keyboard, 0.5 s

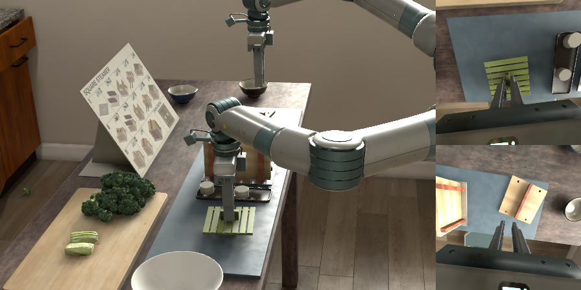R 89 812 2105, 0 100 0, 20 0 98, 20. L -18 910 1492, 0 100 0, 11 0 99, 10. Base. Camera 976, -2 44 90, 100 5 0

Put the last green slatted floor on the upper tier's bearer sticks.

L> d10 r70 w83 e2 x10
